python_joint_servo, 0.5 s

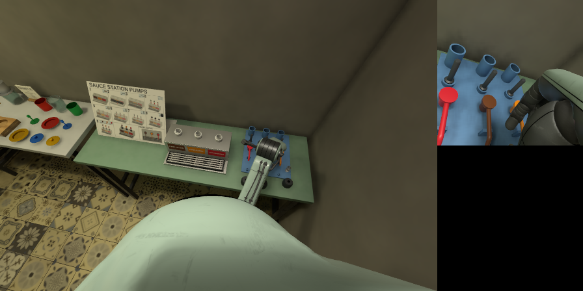R joints 35 6 116 -7 -86 12, 497 -297 108, 1 1 -100, 67 -75 0, 15, tips 19 32 149, 20 80 150, 8 53 90, -13 48 80. Torso joints 637. Base. Head -8 56. Camera 100 -10 845, 55 -8 -83, -14 -99 0
arm.servo_j([0.607, 0.099, 2.026, -0.130, -1.495, 0.207])
arm.gripper.move(0.015)
arm.move_thumb(0.019, 0.032, 0.149)
arm.move_index(0.020, 0.080, 0.150)
arm.move_middle(0.008, 0.053, 0.090)
arm.move_ring(-0.013, 0.048, 0.080)
torso.move(0.637)
base.move(0.000, 0.000, 0.000)
head.move(-0.141, 0.977)

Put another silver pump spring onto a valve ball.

arm.servo_j([0.727, 0.098, 1.957, -0.070, -1.407, 0.104])
arm.move_ring(-0.013, 0.049, 0.079)
